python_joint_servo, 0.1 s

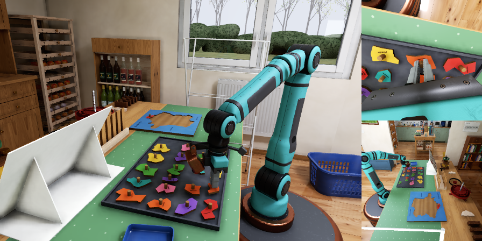R joints -51 -11 126 0 65 32, 346 351 39, 0 0 -100, -33 94 0, 10. Camera 349 1089 527, 16 -93 -33, -98 -18 4
arm.servo_j([-0.889, -0.187, 2.191, 0.000, 1.140, 0.555])
arm.gripper.move(0.010)

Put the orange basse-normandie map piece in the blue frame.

arm.servo_j([-0.863, -0.207, 2.162, 0.000, 1.188, 0.533])
arm.gripper.move(0.000)
